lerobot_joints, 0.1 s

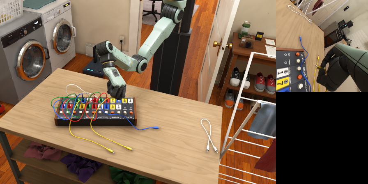R joints 24 46 86 40 -109 -72, 723 -152 181, 26 -12 -96, 44 90 1, 0, tips 23 43 129, 25 67 131, 8 54 76, -13 52 67. Torso joints 600. Base. Camera 1662 220 993, -77 -20 -60, -30 95 6
{"j1.pos": 24.1, "j2.pos": 46.5, "j3.pos": 86.1, "j4.pos": 39.6, "j5.pos": -109.3, "j6.pos": -72.2, "grip.pos": 0, "thumb_x.pos": 22.7, "thumb_y.pos": 43.5, "thumb_z.pos": 129.1, "index_x.pos": 24.9, "index_y.pos": 67.0, "index_z.pos": 131.1, "middle_x.pos": 8.4, "middle_y.pos": 53.9, "middle_z.pos": 75.8, "ring_x.pos": -13.4, "ring_y.pos": 52.4, "ring_z.pos": 67.1, "t1.pos": 600.1, "forward.pos": 0.0, "left.pos": 0.0, "turn_left.pos": 0.0}

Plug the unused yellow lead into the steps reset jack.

{"j1.pos": 26.7, "j2.pos": 39.5, "j3.pos": 91.9, "j4.pos": 39.5, "j5.pos": -106.1, "j6.pos": -79.9, "grip.pos": 0, "thumb_x.pos": 24.7, "thumb_y.pos": 57.4, "thumb_z.pos": 122.1, "index_x.pos": 28.0, "index_y.pos": 52.5, "index_z.pos": 121.1, "middle_x.pos": 8.4, "middle_y.pos": 53.9, "middle_z.pos": 74.7, "ring_x.pos": -13.7, "ring_y.pos": 52.4, "ring_z.pos": 66.4, "t1.pos": 600.1, "forward.pos": 0.0, "left.pos": 0.0, "turn_left.pos": 0.0}
